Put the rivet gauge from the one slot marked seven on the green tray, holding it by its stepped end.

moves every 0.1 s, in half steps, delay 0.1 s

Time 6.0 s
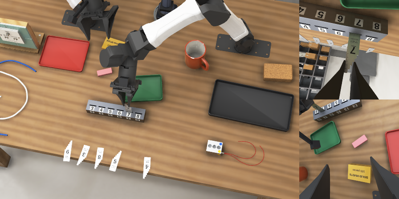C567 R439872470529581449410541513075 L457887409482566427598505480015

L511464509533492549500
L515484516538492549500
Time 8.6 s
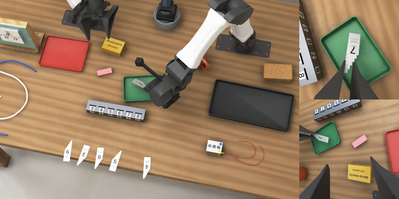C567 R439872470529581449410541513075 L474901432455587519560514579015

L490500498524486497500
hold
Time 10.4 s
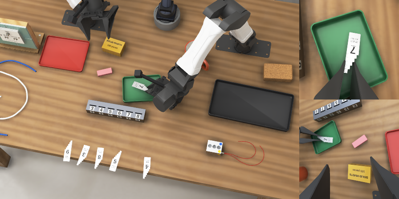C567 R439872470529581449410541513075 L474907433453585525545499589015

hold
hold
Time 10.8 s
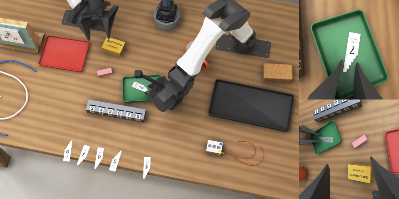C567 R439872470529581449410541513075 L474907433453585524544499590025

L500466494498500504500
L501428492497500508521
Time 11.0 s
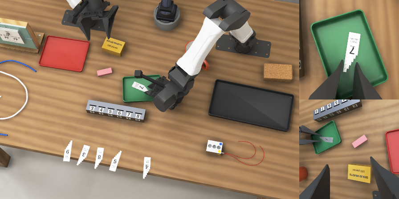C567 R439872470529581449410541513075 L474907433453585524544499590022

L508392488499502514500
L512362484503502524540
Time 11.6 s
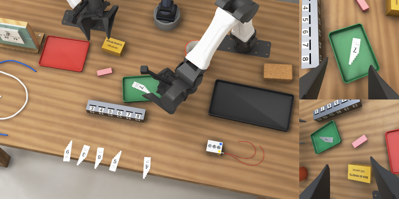C567 R439872470529581449410541513075 L477889428443579524543503590075

L527444506
hold
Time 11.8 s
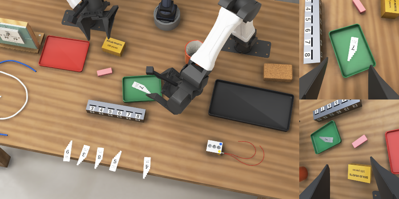C567 R439872470529581449410541513075 L481886427441576528543500590075

L505460509
hold
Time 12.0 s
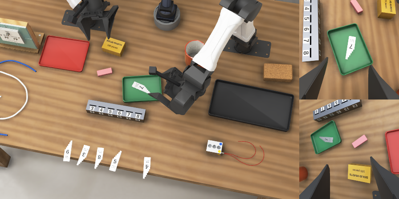C567 R439872470529581449410541513075 L482885428441575529544500590075

hold
hold
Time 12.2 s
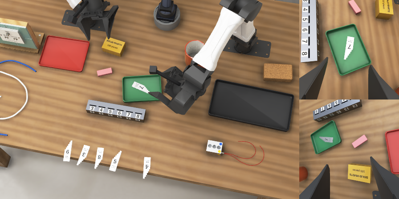C567 R439872470529581449410541513075 L482885428441575530544499590075

hold
hold
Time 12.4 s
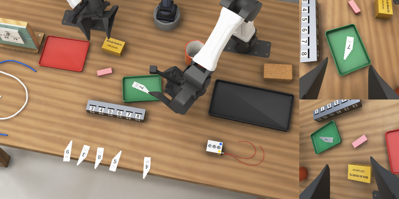C567 R439872470529581449410541513075 L482885429441575530544499590075

hold
hold
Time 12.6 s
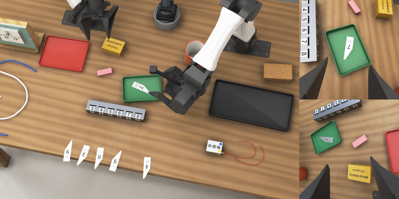C567 R439872470529581449410541513075 L482885429441575530544499590075

hold
hold
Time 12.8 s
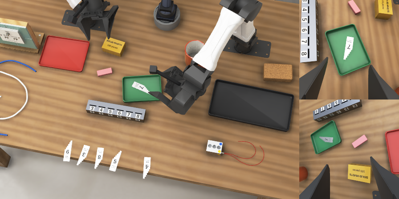C567 R439872470529581449410541513075 L482885429441575530544499590075

hold
hold
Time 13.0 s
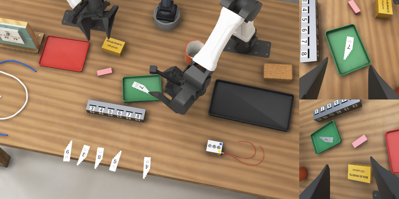C567 R439872470529581449410541513075 L482885429441575530544499590075

done
